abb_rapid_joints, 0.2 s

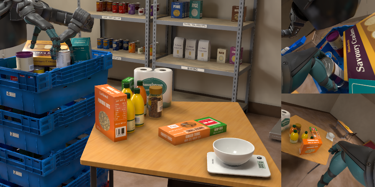R joints 40 72 -13 134 71 -96 46, 432 -308 394, 0 0 -100, 100 0 0, 96, tips 15 -12 123, 21 106 124, 4 106 125, -13 107 122. L joints 61 53 -61 132 110 -83 -54, 289 103 265, 0 0 -100, 62 78 0, 87, tips 15 4 124, 21 -98 126, 4 -98 125, -13 -99 122. Torso joints 352. Base. Camera 1292 -1777 717, -28 91 -30, 95 30 1
T_ROB_R: MoveAbsJ [40.4,71.7,-12.8,134.4,70.5,-96.3,45.9], vmax, fine, tool0;
T_ROB_R: g_MoveTo 96.0;
T_ROB_R: Set_thumb [14.9,-12.0,123.1];
T_ROB_R: Set_index [21.1,105.6,124.2];
T_ROB_R: Set_middle [3.9,106.3,125.3];
T_ROB_R: Set_ring [-12.5,106.7,121.6];
T_ROB_L: MoveAbsJ [60.9,53.4,-61.4,131.6,110.2,-82.7,-53.8], vmax, fine, tool0;
T_ROB_L: g_MoveTo 87.0;
T_ROB_L: Set_thumb [15.0,3.7,124.4];
T_ROB_L: Set_index [21.1,-98.4,125.6];
T_ROB_L: Set_middle [4.0,-98.2,125.5];
T_ROB_L: Set_ring [-12.7,-99.1,121.8];
Set_torso [351.7];
Set_base [0.0,0.0,0.0];

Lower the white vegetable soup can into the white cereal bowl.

T_ROB_L: g_MoveTo 79.4;
T_ROB_L: Set_thumb [15.0,-0.7,124.4];
T_ROB_L: Set_index [21.1,-94.0,125.6];
T_ROB_L: Set_middle [4.0,-93.3,125.5];
T_ROB_L: Set_ring [-12.7,-95.1,121.8];
Set_base [0.2,-0.1,0.0];
